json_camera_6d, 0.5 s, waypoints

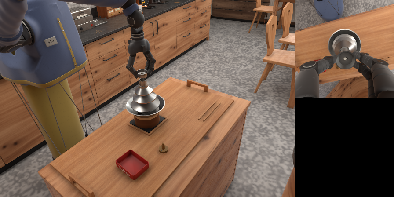R -30 -132 1156, 8 83 55, 83 -36 41, 40, tips 0 -31 176, 15 31 178, -15 32 178. Base. Camera 863, -8 -83 -55
{"arm": {"position": [-0.030, -0.132, 1.156], "rotation": [-0.544, -0.426, 0.723, 0.835, -0.362, 0.415], "gripper": 0.040, "thumb": [0.000, -0.031, 0.176], "index": [0.015, 0.031, 0.178], "middle": [-0.015, 0.032, 0.178]}, "base": [0.000, 0.000, 0.000]}

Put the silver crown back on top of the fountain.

{"arm": {"position": [-0.031, -0.122, 1.163], "rotation": [-0.543, -0.421, 0.726, 0.835, -0.363, 0.413], "gripper": 0.025, "thumb": [0.000, -0.025, 0.175], "index": [0.015, 0.026, 0.177], "middle": [-0.015, 0.026, 0.177]}, "base": [0.000, 0.000, 0.000]}
